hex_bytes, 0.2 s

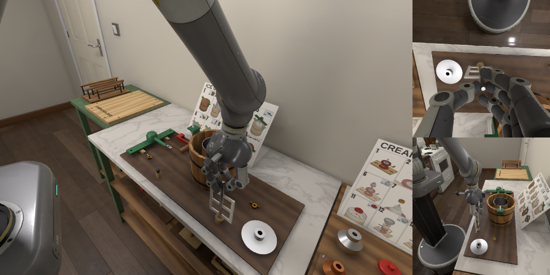R 71 433 405, -2 100 2, -75 -3 66, 7, tips 0 -13 175, 30 5 176, 0 17 179, -30 5 176. Base. Camera 627, 2 56 83, 100 -4 0

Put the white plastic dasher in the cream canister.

7CF8366C3800800800FFF800800800800800800800800800800800800800800800
